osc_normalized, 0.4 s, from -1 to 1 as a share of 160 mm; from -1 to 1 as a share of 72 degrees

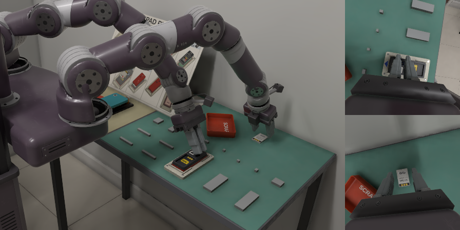R 626 -389 35, 43 -1 -90, -2 -100 0, 49. L 362 -326 53, 1 -51 -86, -100 -2 0, 13. Base. Camera -434 -908 715, 66 57 -49, 68 -74 4

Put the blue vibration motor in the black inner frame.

[0.002, 0.015, -0.080, 0.001, 0.001, 0.007, 0.12, -0.001, -0.009, -0.046, -0.006, 0.000, -0.016, 0.77, 0.000, 0.000, 0.000]
